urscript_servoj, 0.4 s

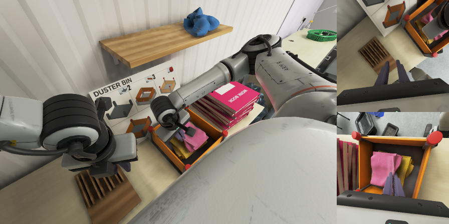R joints 89 53 -116 122 -112 89 -107, 355 -315 67, 1 -37 -93, -1 93 -37, 4. L joints 123 1 -115 113 -76 55 74, 339 -49 188, 15 -8 -99, -49 -87 0, 26. Torso joints 363. Base. Head -40 46. Camera 132 -52 583, 53 -45 -72, -64 -77 0
servoj([1.5521, 0.9182, -2.0205, 2.1274, -1.9572, 1.5506, -1.8595]) # right
rq_move(246) # right
servoj([2.1381, 0.0218, -2.0148, 1.9781, -1.3302, 0.9512, 1.2945]) # left
rq_move(204) # left
set_torso([0.363])
set_base([0.000, 0.000, 0.0000])
set_head([-0.6982, 0.8024])

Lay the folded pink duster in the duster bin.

servoj([1.5521, 0.9172, -2.0210, 2.1274, -1.9575, 1.5519, -1.8601]) # right
rq_move(183) # right
set_base([0.000, 0.000, 0.0001])
set_head([-0.6965, 0.8024])
